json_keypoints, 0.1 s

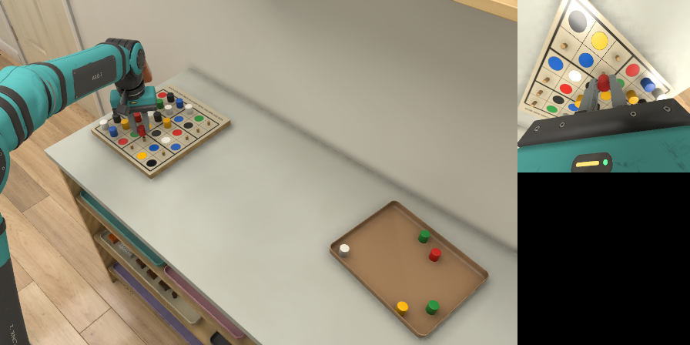R 499 586 67, 0 0 -100, -96 29 0, 21. Camera 364 -394 886, 31 61 -73, 89 -45 0
{"arm": {"points": [498.7, 585.2, 186.7, 518.1, 579.6, 66.7, 479.0, 591.5, 66.8]}}

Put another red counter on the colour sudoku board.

{"arm": {"points": [499.1, 585.1, 180.1, 514.2, 580.8, 60.1, 483.7, 590.1, 60.1]}}
